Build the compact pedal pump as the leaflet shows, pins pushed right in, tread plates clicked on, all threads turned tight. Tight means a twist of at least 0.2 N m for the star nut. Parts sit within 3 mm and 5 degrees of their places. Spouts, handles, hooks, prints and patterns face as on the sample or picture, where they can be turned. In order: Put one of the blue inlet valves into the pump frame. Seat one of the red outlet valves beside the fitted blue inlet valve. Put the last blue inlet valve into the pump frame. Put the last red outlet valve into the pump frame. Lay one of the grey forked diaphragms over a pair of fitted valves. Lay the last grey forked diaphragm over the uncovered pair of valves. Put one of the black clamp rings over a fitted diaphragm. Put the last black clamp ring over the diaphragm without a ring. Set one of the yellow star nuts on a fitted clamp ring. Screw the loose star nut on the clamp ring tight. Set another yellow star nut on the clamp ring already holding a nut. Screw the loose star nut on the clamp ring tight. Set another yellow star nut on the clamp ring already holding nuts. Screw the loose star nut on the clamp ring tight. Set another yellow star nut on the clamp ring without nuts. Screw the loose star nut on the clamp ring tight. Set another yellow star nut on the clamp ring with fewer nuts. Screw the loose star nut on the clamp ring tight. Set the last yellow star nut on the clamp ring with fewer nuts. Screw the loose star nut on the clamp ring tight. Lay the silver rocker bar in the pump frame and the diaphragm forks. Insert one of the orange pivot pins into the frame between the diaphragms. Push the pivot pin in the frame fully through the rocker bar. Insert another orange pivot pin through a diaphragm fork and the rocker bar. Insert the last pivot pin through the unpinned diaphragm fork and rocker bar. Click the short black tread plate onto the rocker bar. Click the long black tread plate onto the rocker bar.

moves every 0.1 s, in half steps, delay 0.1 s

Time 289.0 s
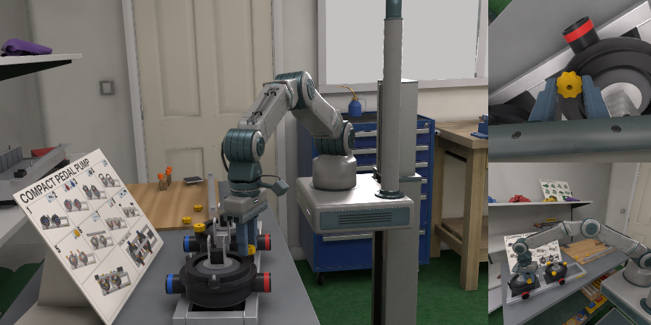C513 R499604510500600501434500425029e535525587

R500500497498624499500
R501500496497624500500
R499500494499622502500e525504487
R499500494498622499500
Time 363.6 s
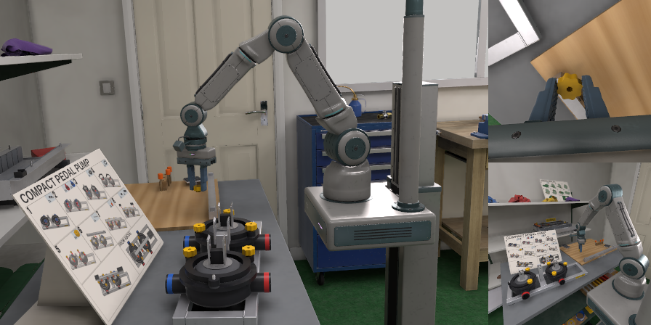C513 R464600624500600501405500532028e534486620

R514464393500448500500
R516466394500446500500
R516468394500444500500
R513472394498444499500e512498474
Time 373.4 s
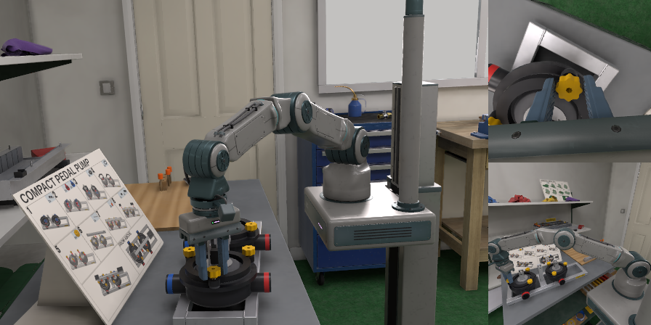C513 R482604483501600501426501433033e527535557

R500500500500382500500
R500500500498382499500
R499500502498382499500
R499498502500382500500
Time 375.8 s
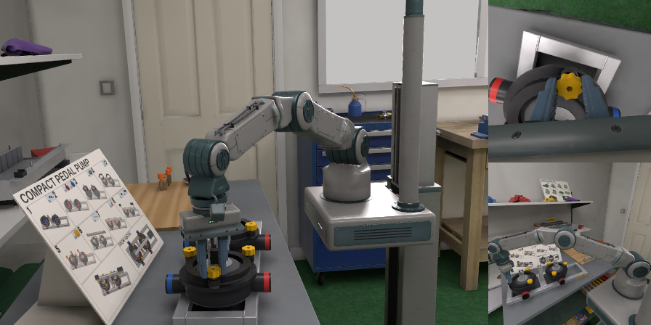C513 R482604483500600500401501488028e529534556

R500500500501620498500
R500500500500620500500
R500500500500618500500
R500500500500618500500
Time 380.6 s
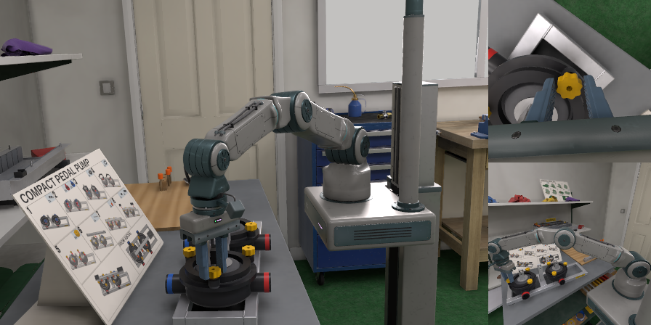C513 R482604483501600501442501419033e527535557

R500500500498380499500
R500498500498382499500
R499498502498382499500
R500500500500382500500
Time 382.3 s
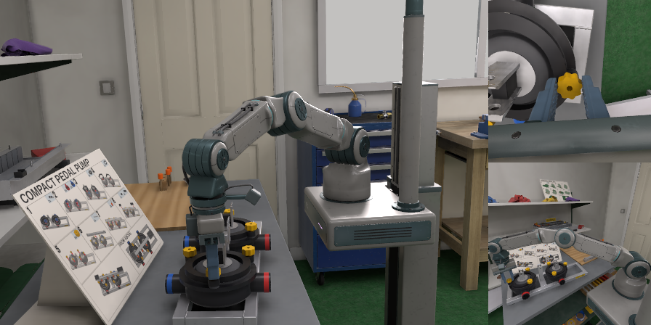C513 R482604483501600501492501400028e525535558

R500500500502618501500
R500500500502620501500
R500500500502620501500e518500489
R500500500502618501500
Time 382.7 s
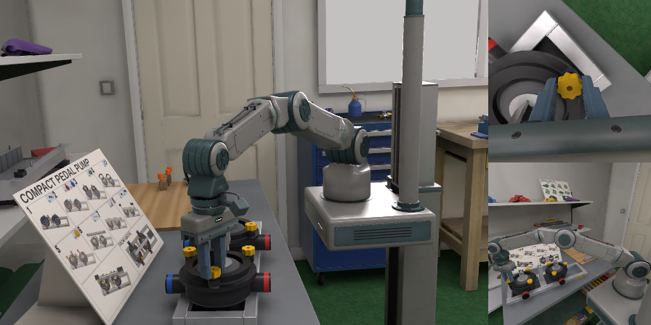C513 R482604483501600500420501440028e528534557

R500500500502618501500
R500500500502618501500
R500500500500618500500
R500500500500618500500
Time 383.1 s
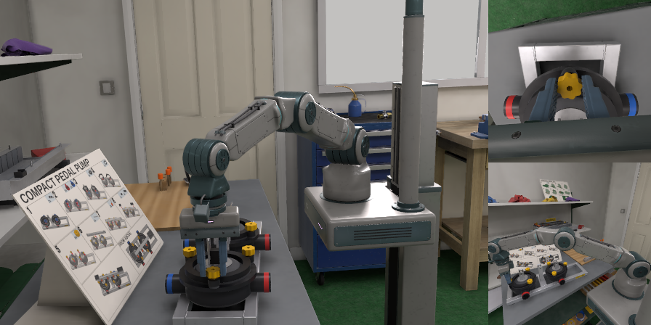C513 R482604483501600501402500519028e531534555

R500500500500620500500
R500500500500620500500
R500500500502618501500
R501500498502618501500
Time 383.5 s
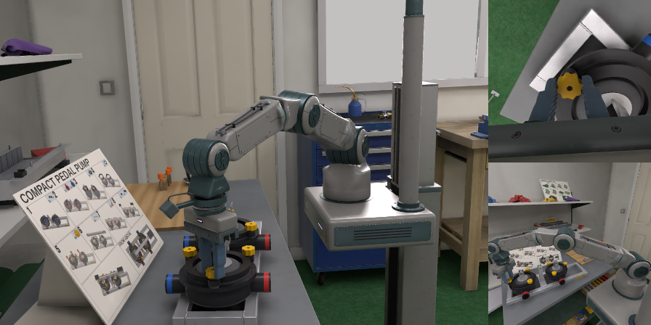C513 R482604483501600500450500586028e533535554

R501500498502618501500
R503500500502618501500
R503500500502620501500
R503500500503620500500
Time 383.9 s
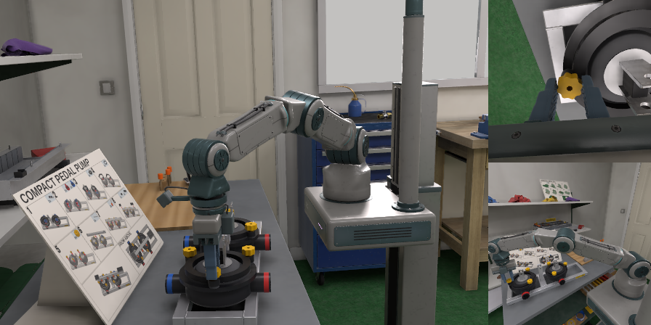C513 R482604483501600500530500595028e535535552

R503500500503618500500
R503500500503618500500e516512489
R503500500503618500500
R503500500503618500500
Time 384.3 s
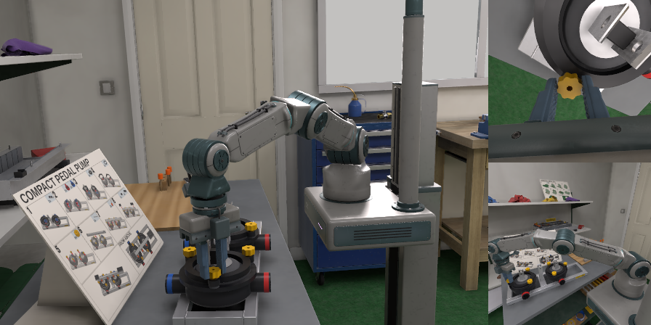C513 R482604483500600501592499540028e537537550

R503500500500618500500
R503500500500612500500
R503500500500572500500
R503500500500530500500
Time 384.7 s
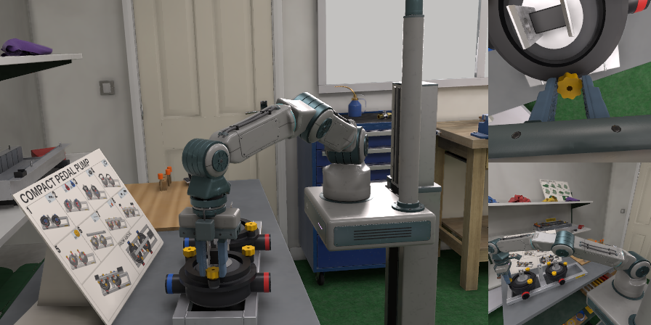C513 R482604483501600501593500463028e539538549

hold
hold
R503500500500498500510
R503500500500498500505
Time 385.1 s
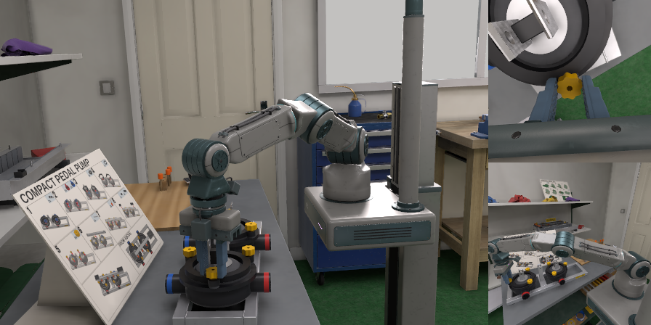C513 R482604483501600501590500457033e539538549

R502500501500490500500
R499500502500452500500
R500500500500410500500
R500500500498386499500
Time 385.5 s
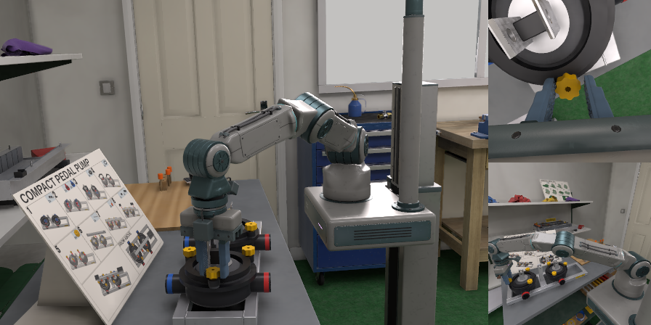C513 R482604483500600501598500478033e538537550

R500498500498382499500
R500498500500382500500
R500500500500382500500
R499500502501382498500
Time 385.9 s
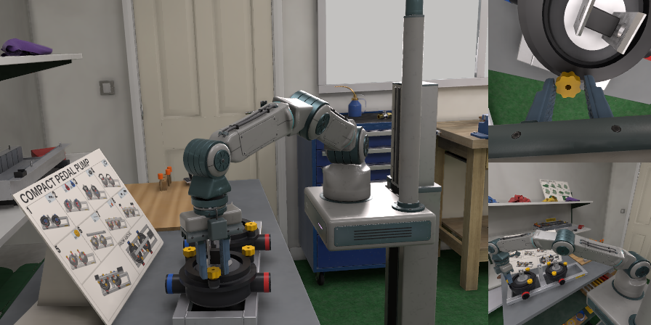C513 R482604483500600501582499558033e536536551

R499500502501382498500
R499500502498380499500
R500500500498380499500
R502498501498382499500
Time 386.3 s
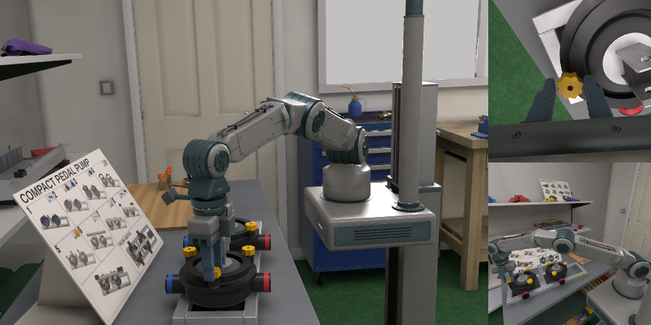C513 R482605483501600501511499599033e534535553

R500500500500382500500
R500500500500382500500e495500504
R499500502500382500500
R499500502500382500500
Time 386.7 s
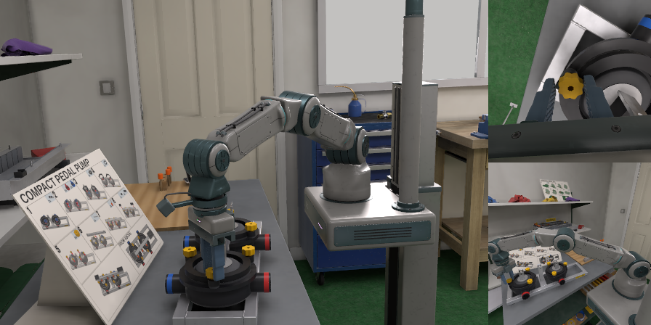C513 R482604483501600501433500575033e532535554

R499500502500382500500
R500500500500380500500
R500500500500380500500
R500498500500382500500
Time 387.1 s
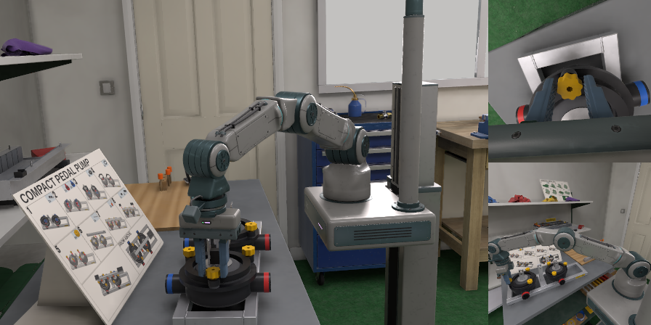C513 R482605483500600501400500500033e529535556

R502500501501382498500
R499500502501382498500
R499500502498382499500
R499498502498382499500
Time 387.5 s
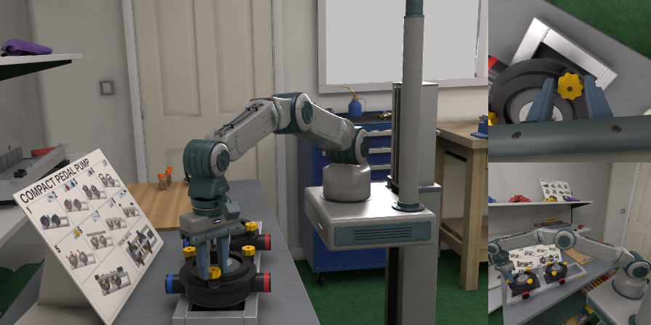C513 R482605483501600501434502425033e527535557

R500498500500382500500
R500502500500380500500
R500502500500380500500
R499498502498382499500
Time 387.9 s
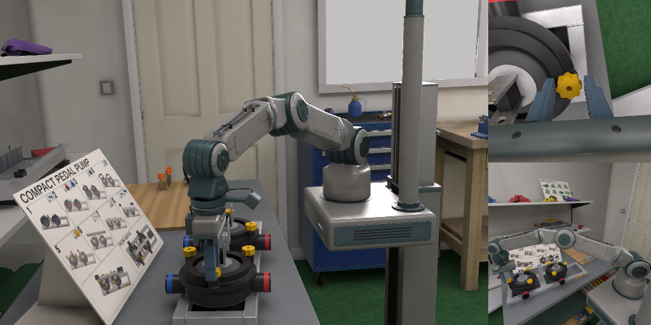C513 R482605483501600501512501401033e524536559

R500498500498390499500
R499500502500428500500
R502500501500470500467
hold
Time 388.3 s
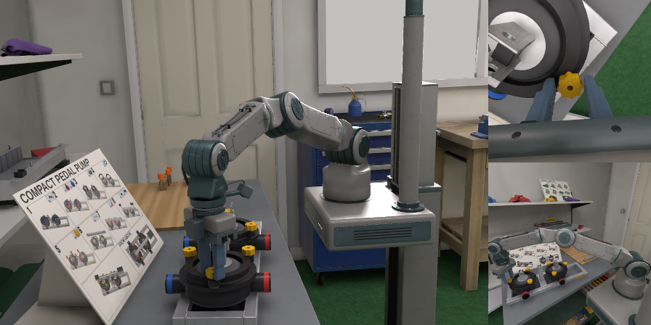C513 R482605483501600501568500427033e523536560

hold
hold
R499500502500508500500
R500500500500548500500
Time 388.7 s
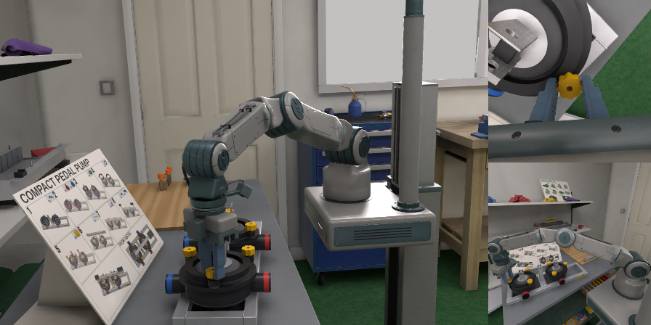C513 R482605483501600501569500427028e523536560

R500500500500590500500
R500500500500614500500
R500500500502618501500
R500500500502618501500
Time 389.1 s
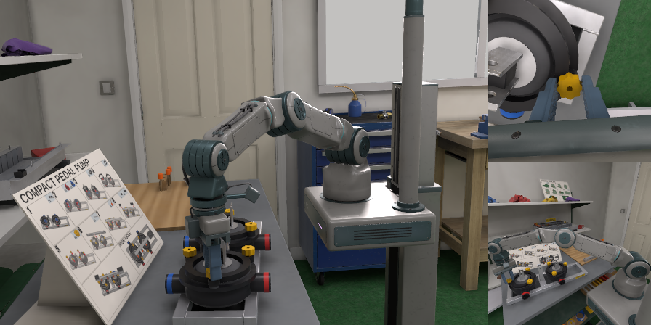C513 R482605483501600501513501401028e525536559

R500500500502618501500
R500500500502620501500e518496489
R500500500502620501500
R500500500502618501500
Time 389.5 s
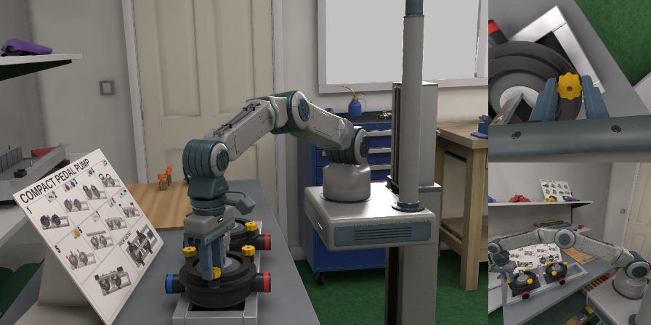C513 R482605483501600500434501425028e528534557

R500500500502618501500
R500500500503618500500
R500500500503618500500
R500500500503618500500
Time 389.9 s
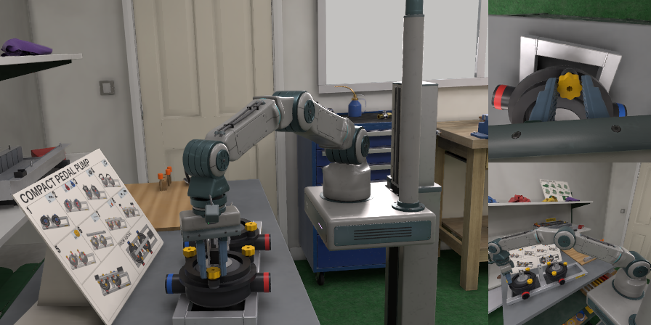C513 R482605483501600500400501498028e530534556

R501500498500620500500
R501500498500620500500
R501500498502618501500
R501500498502618501500
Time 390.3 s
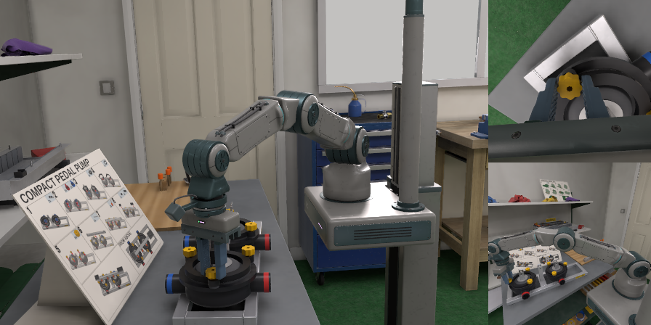C513 R482605483501600501433500574028e532535554

R501500498502618501500
R501500498502618501500
R503500500502618501500
R503500500503620500500
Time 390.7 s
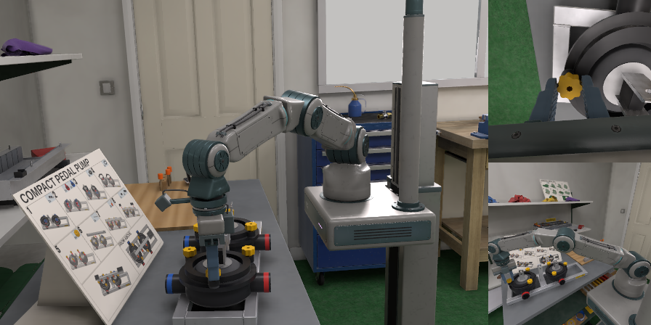C513 R482605483501600500510500600028e534535553

R503500500503620500500e514512488
R503500500503618500500
R503500500503618500500
R503500500503618500500
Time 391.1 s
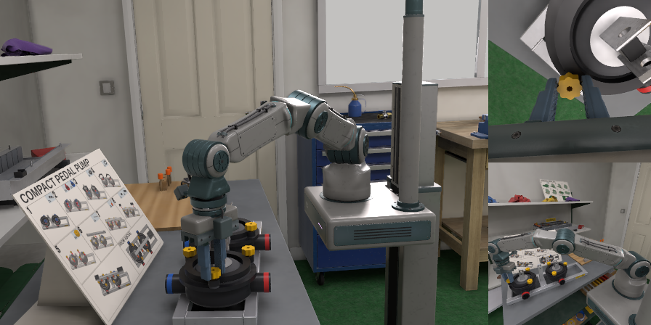C513 R482605483500600500581499559028e537536551

R503500500503618500500
R503500500501618498500
R503500500500612500500
R503500500500572500500
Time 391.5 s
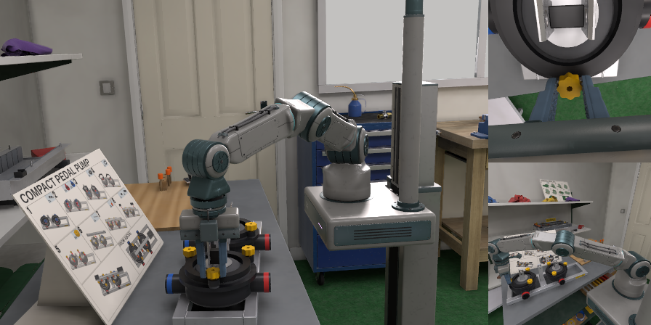C513 R481605483501600501598500479028e539537550

R503500500501528498500
hold
R503500500500500500500
hold
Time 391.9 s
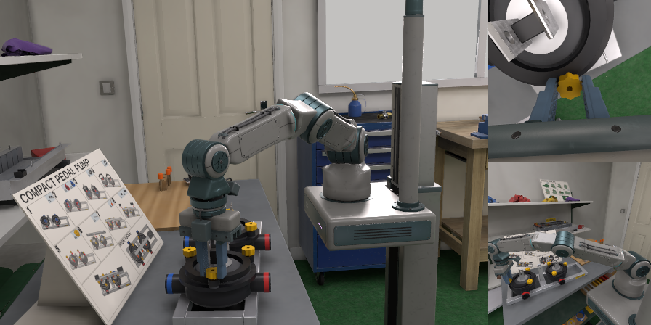C513 R481605483501600501591500458028e539537549

hold
R503500500500498500510
R503500500500498500505
hold
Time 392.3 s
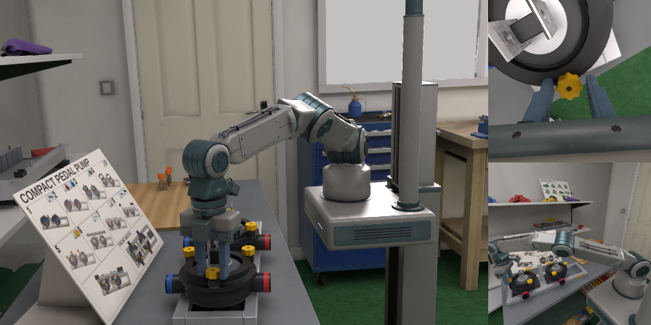C513 R482605483501600501591500458036e539537549

hold
R502500501501492498500
R502500501501454498500
R500500500500412500500
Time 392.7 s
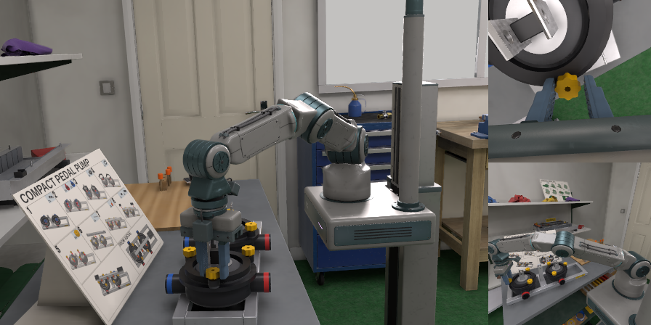C513 R482605483501600501595499470033e538538549

R500500500498386499500
R500498500498382499500
R500498500498382499500
R499500502500382500500e495498504
